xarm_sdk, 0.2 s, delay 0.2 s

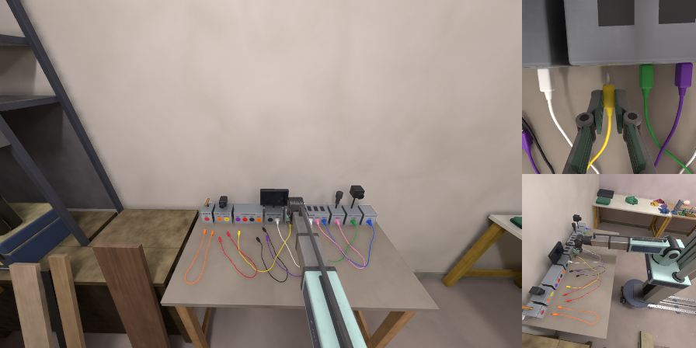R 827 15 893, 33 0 -95, 0 -100 0, 13. Base. Camera 45 172 1691, 86 2 -50, 2 -100 0
arm.set_servo_cartesian([827.0, 14.9, 893.2, -179.9, -19.0, 0.2])
arm.set_gripper_position(113)
base.move(0.0, 0.0, 0.0)

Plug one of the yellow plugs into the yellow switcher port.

arm.set_servo_cartesian([839.2, 15.2, 894.1, -179.9, -19.0, 0.2])
arm.set_gripper_position(0)
base.move(0.1, 0.0, 0.0)
